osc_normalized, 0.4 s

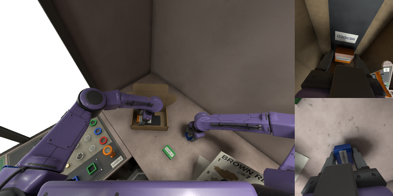R 376 -284 15, 0 0 -100, 97 26 0, 55. L 487 43 34, 2 42 -91, -100 4 0, 66. Base. Head 0 52. Camera 125 0 735, 62 0 -79, 0 -100 0

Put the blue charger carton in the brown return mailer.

[-0.004, -0.002, 0.003, 0.000, 0.000, 0.000, -0.04, 0.000, 0.000, 0.000, 0.000, 0.000, 0.000, -0.40, 0.000, 0.000, 0.000, 0.000, 0.000]
